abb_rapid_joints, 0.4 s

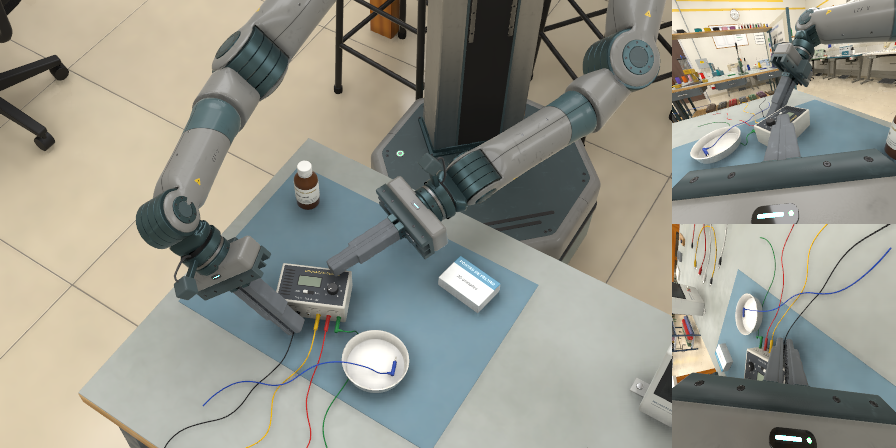R joints 57 49 -24 42 -92 90 2, 722 -564 23, 35 57 -75, -26 -71 -66, 4. L joints 59 -21 -77 49 72 -7 160, 655 -480 58, 35 -92 -16, -93 -35 -1, 0. Torso joints 665. Camera 1449 -576 1254, -59 7 -81, 19 98 -5
T_ROB_R: MoveAbsJ [57.1,49.2,-24.1,41.5,-92.4,89.8,2.4], vmax, fine, tool0;
T_ROB_R: g_MoveTo 4.4;
T_ROB_L: MoveAbsJ [59.0,-20.8,-77.2,48.6,71.8,-7.0,160.4], vmax, fine, tool0;
T_ROB_L: g_MoveTo 0.0;
Set_torso [665.2];

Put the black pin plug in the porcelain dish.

T_ROB_R: MoveAbsJ [65.5,45.4,-27.1,28.0,-95.6,90.5,-4.3], vmax, fine, tool0;
T_ROB_R: g_MoveTo 0.0;
T_ROB_L: MoveAbsJ [59.6,-21.3,-78.6,46.6,73.7,-8.6,159.9], vmax, fine, tool0;
Set_torso [664.2];
